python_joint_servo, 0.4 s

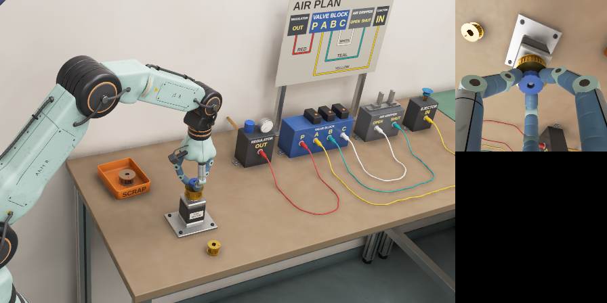R joints -14 29 81 -2 61 -65, 539 139 1014, 1 0 -100, 17 99 0, 25, tips 0 -21 146, 18 10 145, -18 11 145. Torso joints 274. Base. Camera -137 -1049 2031, 45 70 -55, 87 -48 11
arm.servo_j([-0.252, 0.513, 1.415, -0.039, 1.068, -1.135])
arm.gripper.move(0.025)
arm.move_thumb(0.000, -0.021, 0.146)
arm.move_index(0.018, 0.010, 0.145)
arm.move_middle(-0.018, 0.011, 0.145)
torso.move(0.274)
base.move(0.000, 0.000, 0.000)

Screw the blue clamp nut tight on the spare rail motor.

arm.servo_j([-0.252, 0.517, 1.408, -0.037, 1.076, -0.324])
arm.gripper.move(0.011)
arm.move_thumb(0.000, -0.006, 0.139)
arm.move_index(0.001, 0.001, 0.136)
arm.move_middle(-0.001, 0.000, 0.136)
